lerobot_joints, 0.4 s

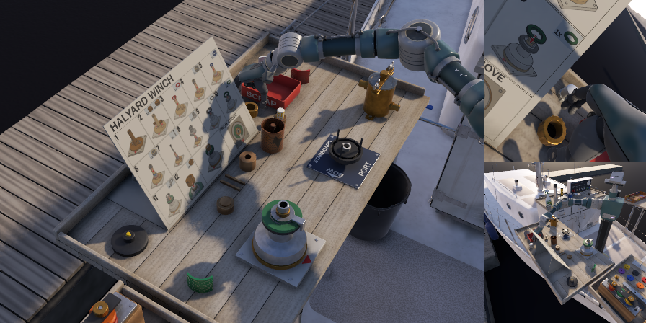R joints 100 66 -117 61 88 -40 23, 626 -562 47, 1 0 -100, 92 -39 1, 64, tips 15 7 125, 24 86 126, 6 86 125, -10 40 66, -22 39 60. Torso joints 659. Base. Camera 584 729 1094, 3 -70 -71, -100 -6 1
{"j1.pos": 99.6, "j2.pos": 66.2, "j3.pos": -116.8, "j4.pos": 60.9, "j5.pos": 88.2, "j6.pos": -40.4, "j7.pos": 22.8, "grip.pos": 66, "thumb_x.pos": 15.3, "thumb_y.pos": 7.4, "thumb_z.pos": 124.8, "index_x.pos": 23.8, "index_y.pos": 86.0, "index_z.pos": 125.6, "middle_x.pos": 6.1, "middle_y.pos": 85.9, "middle_z.pos": 125.4, "ring_x.pos": -9.7, "ring_y.pos": 40.3, "ring_z.pos": 65.8, "little_x.pos": -21.6, "little_y.pos": 39.4, "little_z.pos": 59.6, "t1.pos": 659.2, "forward.pos": 0.0, "left.pos": 0.0, "turn_left.pos": 0.0}

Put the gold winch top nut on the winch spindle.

{"j1.pos": 98.6, "j2.pos": 66.0, "j3.pos": -116.7, "j4.pos": 60.8, "j5.pos": 88.0, "j6.pos": -39.5, "j7.pos": 23.3, "grip.pos": 59, "thumb_x.pos": 15.3, "thumb_y.pos": 10.4, "thumb_z.pos": 124.8, "index_x.pos": 23.8, "index_y.pos": 82.0, "index_z.pos": 125.6, "middle_x.pos": 6.1, "middle_y.pos": 80.9, "middle_z.pos": 125.4, "ring_x.pos": -9.7, "ring_y.pos": 40.3, "ring_z.pos": 65.9, "little_x.pos": -20.9, "little_y.pos": 39.3, "little_z.pos": 59.4, "t1.pos": 659.2, "forward.pos": 0.0, "left.pos": 0.1, "turn_left.pos": 0.0}
